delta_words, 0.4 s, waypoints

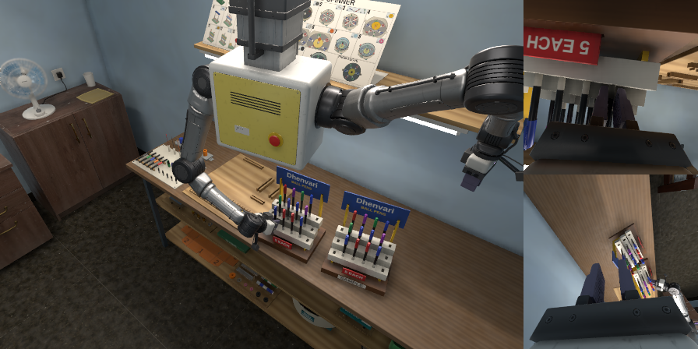R 602 638 740, 0 100 0, -74 0 -67, 24. L 44 1069 984, 57 57 59, -72 0 69, 12. Base. Camera 1171, -1 63 78, 100 1 0

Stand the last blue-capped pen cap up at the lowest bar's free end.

R right 0 L left 10 up 4 near 11 tipaway 0 open 9
